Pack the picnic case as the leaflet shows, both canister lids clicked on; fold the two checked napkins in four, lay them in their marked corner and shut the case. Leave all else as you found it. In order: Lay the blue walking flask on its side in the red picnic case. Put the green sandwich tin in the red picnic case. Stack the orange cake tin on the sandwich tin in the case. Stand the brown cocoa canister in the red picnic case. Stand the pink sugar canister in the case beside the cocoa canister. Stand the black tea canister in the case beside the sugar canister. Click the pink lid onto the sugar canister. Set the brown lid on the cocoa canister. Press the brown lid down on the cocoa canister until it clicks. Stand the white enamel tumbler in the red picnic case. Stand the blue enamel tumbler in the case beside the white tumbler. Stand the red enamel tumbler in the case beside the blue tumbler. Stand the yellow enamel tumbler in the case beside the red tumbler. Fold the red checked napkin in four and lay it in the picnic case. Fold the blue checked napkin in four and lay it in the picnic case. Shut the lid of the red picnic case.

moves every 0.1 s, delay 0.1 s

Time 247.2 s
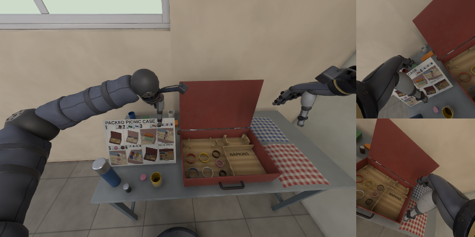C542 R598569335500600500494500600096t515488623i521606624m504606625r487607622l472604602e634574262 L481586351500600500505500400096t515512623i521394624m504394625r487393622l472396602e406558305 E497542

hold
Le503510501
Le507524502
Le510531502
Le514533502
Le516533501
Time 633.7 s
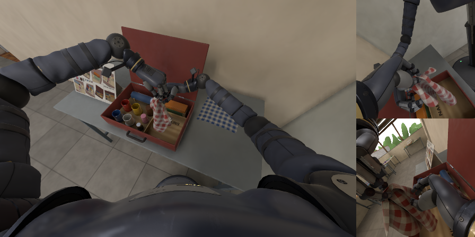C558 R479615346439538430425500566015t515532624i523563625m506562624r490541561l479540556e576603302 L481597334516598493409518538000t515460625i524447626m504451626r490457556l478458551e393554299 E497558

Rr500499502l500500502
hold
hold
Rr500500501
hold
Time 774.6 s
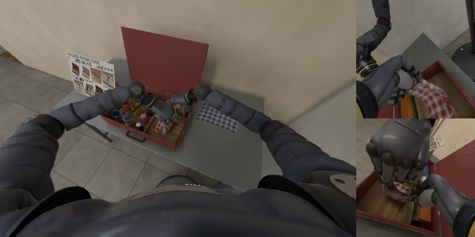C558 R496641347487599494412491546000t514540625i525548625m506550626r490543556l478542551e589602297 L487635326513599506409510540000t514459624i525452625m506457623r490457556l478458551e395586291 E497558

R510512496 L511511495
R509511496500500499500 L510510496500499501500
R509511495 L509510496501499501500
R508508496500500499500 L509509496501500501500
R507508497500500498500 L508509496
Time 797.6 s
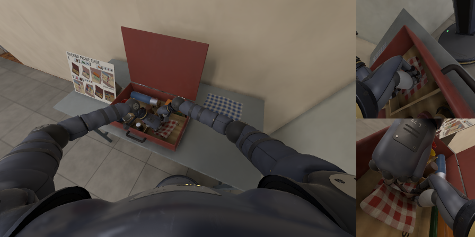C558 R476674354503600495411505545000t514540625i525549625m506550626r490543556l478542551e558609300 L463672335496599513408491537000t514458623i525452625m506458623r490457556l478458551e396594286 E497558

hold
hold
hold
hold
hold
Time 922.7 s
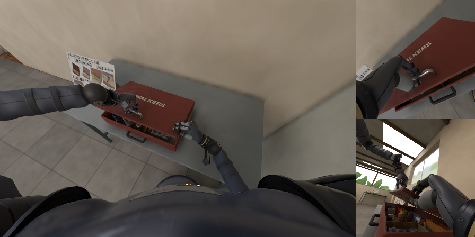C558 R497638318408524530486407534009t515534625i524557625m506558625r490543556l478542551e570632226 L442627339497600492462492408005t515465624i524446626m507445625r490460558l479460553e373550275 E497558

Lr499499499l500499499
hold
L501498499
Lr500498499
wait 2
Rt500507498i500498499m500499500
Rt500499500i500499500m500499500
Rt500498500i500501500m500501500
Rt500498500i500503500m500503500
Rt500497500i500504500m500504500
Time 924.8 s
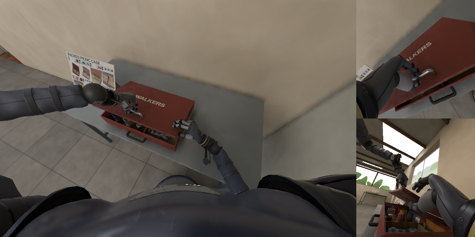C558 R497637318408524530486407534037t515521625i524573626m506573626r490540564l479539559e570632226 L442627339497600492462492408005t515465624i524445626m507445625r490457556l478458551e373550275 E497558

R505500497r500500502
R508500495
R510500494
R513499492
R514499491e511499491
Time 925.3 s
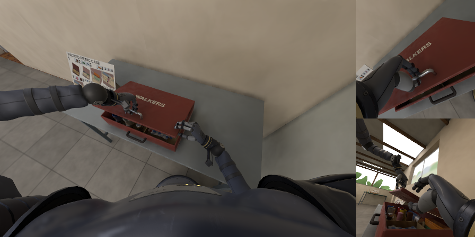C558 R502637316408524530486407534037t515521625i524573626m506573626r490540566l479539560e572631223 L442627339497600492462492408005t515465624i524445626m507445625r490457556l478458551e373550275 E497558

R515499491
R515499491
R515498490
R515496490
R515496490
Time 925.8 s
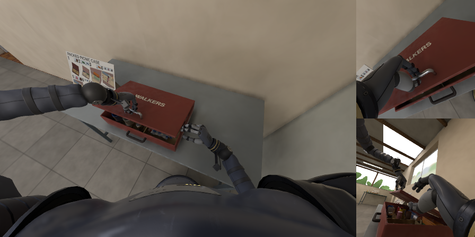C558 R509636311408524530486407534037t515521625i524573626m506573626r490540566l479539560e577629219 L442626339497600492462492408005t515465624i524445626m507445625r490457556l478458551e372550275 E497558

R514495492
R512495492
R510496493
R507497495
hold
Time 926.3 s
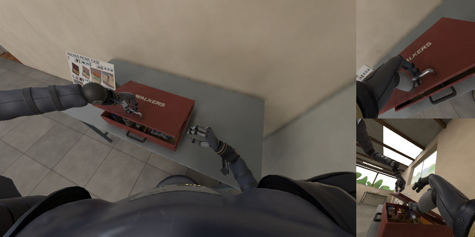C558 R515634307408525530486407534037t515521625i524573626m506573626r490540566l479539560e581626214 L442626339497600492462492408005t515465624i524445626m507445625r490457556l478458551e372550275 E497558

R501500499
hold
Lt504479492m499512494
L501500498
L501502497501500500500
L500505496502500499500
L499508494503500498500
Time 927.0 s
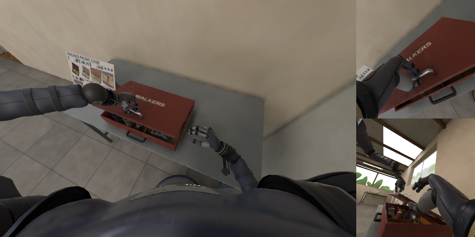C558 R516634307408524530486407534037t515521625i524573626m506573626r490540566l479539560e581626214 L442627338497600493462493408004t515465624i524446626m508445625r490457556l478458551e372550274 E497558

L499511493504500498500e496505493
L499513493505500498500
L499513493505500498500
L499514493505500498500
L499514493505500498500
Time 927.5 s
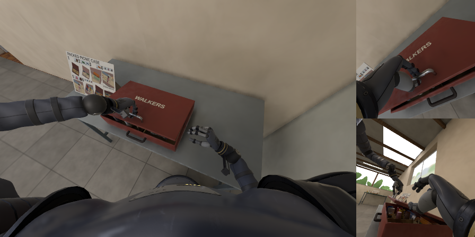C558 R516633307408524530486407534037t515521625i524573626m506573626r490540566l479539560e581626214 L441634336500600502462501407004t516465624i524446626m508446625r490457556l478458551e370555270 E497558

L499513494505500498500
L499512495505500498500
L500511495505500498500
L500509495504500498500
L500508496503500498500
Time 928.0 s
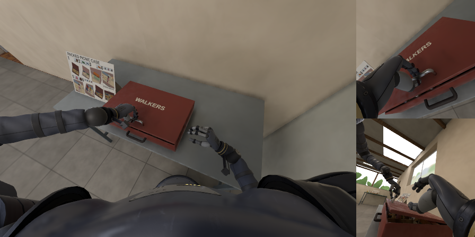C558 R516633307408524530486407534037t515521625i524573626m506573626r490540566l479539560e581626214 L440640335503599510463510408004t516465624i524446626m508446625r490457556l478458551e369560266 E497558

L501506497m497512493
L501502497
hold
hold
Lt505479492m500511494
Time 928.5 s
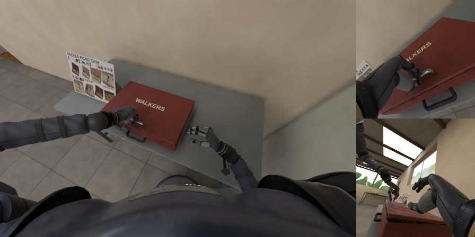C558 R516633307408524530486407534037t515521625i524573626m506573626r490540566l479539560e581626214 L440643334505599513463513408004t515465624i524446626m505446625r490457556l478458551e368562265 E497558

L500501498501500500500
L500502498
L500503498501500500500
L500502498501500499500
L500501498502500499500t502483494i497512495
L500501498t501487495i497512495m501505497
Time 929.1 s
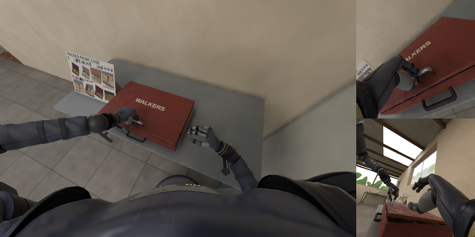C558 R516633307408524530486407534037t515521625i524573626m506573626r490540566l479539560e581626214 L440645334506599514463515408000t517458622i523448625m504451623r490457556l478458551e368564264 E497558

L500502498501500500500
L500503498501500500500
L500502498
L500502498501500499500t500488495i498513495m500505498
L500502498
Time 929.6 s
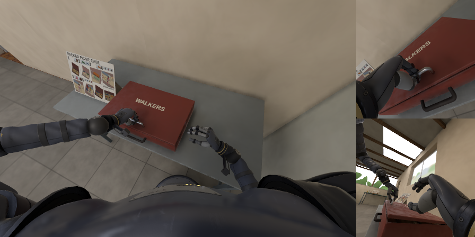C558 R516633307408524530486407534037t515521625i524573626m506573626r490540566l479539560e581626214 L440646333506599516463517409000t517458622i523448625m506451622r490457556l478458551e368565263 E497558

L500503498501500500500
L500502497502500500500
L500502497t499486495
L500502497
L500502497501501500500
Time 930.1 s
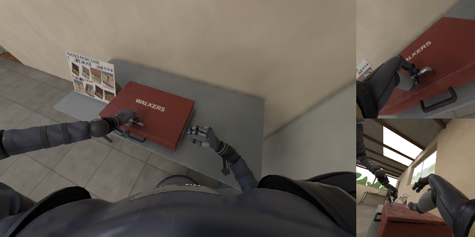C558 R516633307408524530486407534037t515521625i524573626m506573626r490540566l479539560e581626214 L439648333507598518464520409000t517458622i525449625m506452623r490457556l478458551e368567263 E497558

hold
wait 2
L500499497t499492497i497507497m500502499
L500499496t500499500i500501500m500501500
Lt500502500i500499500m500499500
L500500496t500503500i500498500m500497500
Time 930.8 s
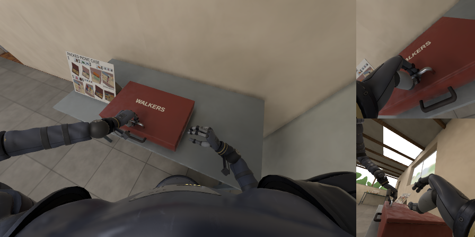C558 R516633307408524530486407534037t515521625i524573626m506573626r490540566l479539560e581626214 L439648333507598519463520409000t517459623i525448626m507451623r490457556l478458551e368567262 E497558

Lt500504500i500497499m500496499
Lt499509501i501490500m500489500r500501502l500501501
Lt499518501i500482499m500480500r500500504l500501504
Lt498519501i498478499m499474501r500501505l500501503
Lt499513500i498487499m500484501r500503505l501501505
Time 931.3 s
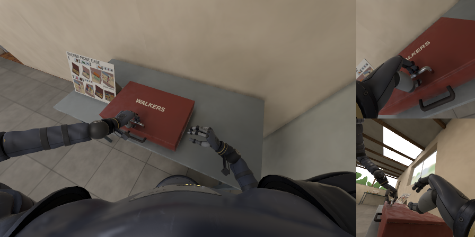C558 R516633307408524530486407534037t515521625i524573626m506573626r490540566l479539560e581626214 L439648333507598519463520409017t516469624i526436626m507438623r490457558l478459553e368567262 E497558

Lt499506500i498496500m500495501r500503504l501501504
Lm500501501r500502503l501501504
R502499499t500493500i500507500m500507500 L500497500t500508501i499494501m500495501r500500502l500500502
R504498499t500485500i500516500m500516500 L500493500t500515500i500485500m500486500r500500502l500500501
R505497498t500477500i500522500m500522500 L500489500t500522500i500478500m500478500l500500501
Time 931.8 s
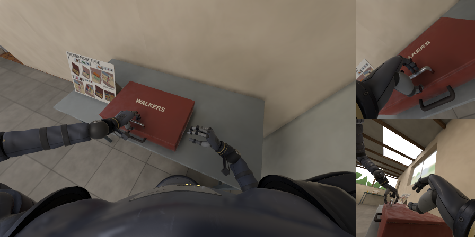C558 R516633307408524530486407534040t515519625i524574626m506574626r490540566l479539560e581626214 L439648333507598519463520409047t515484624i524422625m506422625r490460564l479461559e368567262 E497558

R506497498t500475498i500522499m500525499 L500487499t500523498i500478499m500476500r500499501
R507496497t500481498i500515499m500518499 L501485499m500484500
R508496497 L500484500i500494499e498489499
R508496497i500505499 L498483500
R508495497m500501500 L496482499499500500500t500501500
